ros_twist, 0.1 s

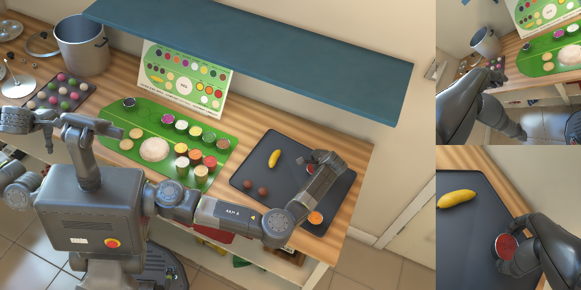R 318 -731 74, 2 0 -100, 100 -6 2, 48, tips 15 15 124, 23 78 125, 6 78 125, -10 42 56, -22 42 51. L 223 156 325, 0 0 -100, -100 0 0, 96, tips 15 12 123, 21 -106 124, 4 -106 125, -13 -107 122, -28 -104 102. Base. Camera -517 -369 1307, 60 1 -80, 5 -100 3

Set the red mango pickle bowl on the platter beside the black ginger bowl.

right_twist: {linear: {x: 0.088, y: 0.212, z: 0.020}, angular: {x: 0.01, y: 0.01, z: 0.04}}
right_gripper: {position: 0.033}
right_thumb: {thumb_x: 0.000, thumb_y: 0.000, thumb_z: 0.000}
right_index: {index_x: 0.000, index_y: 0.000, index_z: 0.000}
right_middle: {middle_x: 0.000, middle_y: 0.000, middle_z: 0.000}
right_ring: {ring_x: 0.000, ring_y: 0.000, ring_z: 0.000}
right_little: {little_x: 0.000, little_y: 0.000, little_z: 0.000}
left_twist: {linear: {x: -0.004, y: 0.001, z: 0.000}, angular: {x: 0.00, y: 0.00, z: 0.00}}
left_gripper: {position: 0.096}
left_thumb: {thumb_x: 0.000, thumb_y: 0.000, thumb_z: 0.000}
left_index: {index_x: 0.000, index_y: 0.000, index_z: 0.000}
left_middle: {middle_x: 0.000, middle_y: 0.000, middle_z: 0.000}
left_ring: {ring_x: 0.000, ring_y: 0.000, ring_z: 0.000}
left_little: {little_x: 0.000, little_y: 0.000, little_z: 0.000}
cmd_vel: {linear: {x: 0.000, y: 0.000}, angular: {z: 0.00}}
